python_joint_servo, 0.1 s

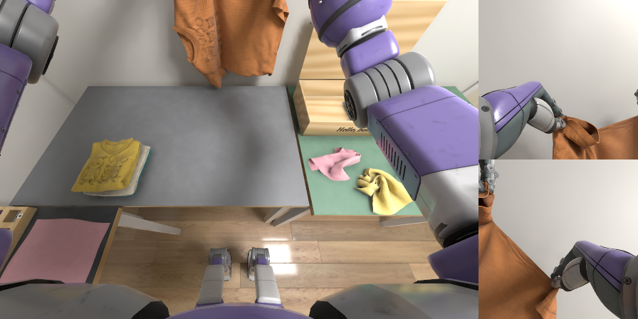R joints 90 11 -31 60 19 -48 17, 790 -110 418, 60 8 -80, 79 11 60, 0, tips 15 40 125, 22 52 126, 5 50 125, -13 47 121. L joints 109 22 -54 36 92 -37 -11, 794 146 489, 48 -49 -72, -79 11 -60, 0, tips 16 -38 125, 21 -51 126, 6 -48 126, -12 -47 122. Torso joints 480. Base. Head 0 62. Camera 125 0 571, 47 0 -88, 0 -100 0
right.servo_j([1.567, 0.192, -0.536, 1.039, 0.333, -0.839, 0.298])
right.gripper.move(0.000)
right.move_thumb(0.015, 0.040, 0.125)
right.move_index(0.022, 0.052, 0.126)
right.move_middle(0.005, 0.050, 0.125)
right.move_ring(-0.013, 0.047, 0.121)
left.servo_j([1.898, 0.376, -0.950, 0.629, 1.608, -0.641, -0.196])
left.gripper.move(0.000)
left.move_thumb(0.016, -0.038, 0.125)
left.move_index(0.021, -0.051, 0.126)
left.move_middle(0.006, -0.048, 0.126)
left.move_ring(-0.012, -0.047, 0.122)
torso.move(0.480)
base.move(0.000, 0.000, 0.000)
head.move(-0.001, 1.083)

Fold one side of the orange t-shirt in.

right.servo_j([1.489, 0.213, -0.535, 1.135, 0.305, -0.887, 0.337])
right.move_thumb(0.020, 0.075, 0.107)
right.move_index(0.018, 0.029, 0.115)
right.move_middle(0.005, 0.041, 0.120)
right.move_ring(-0.013, 0.047, 0.122)
left.servo_j([1.829, 0.457, -0.987, 0.798, 1.548, -0.616, -0.061])
left.gripper.move(0.001)
left.move_thumb(0.020, -0.074, 0.107)
left.move_index(0.019, -0.029, 0.115)
left.move_middle(0.005, -0.037, 0.120)
left.move_ring(-0.012, -0.046, 0.121)
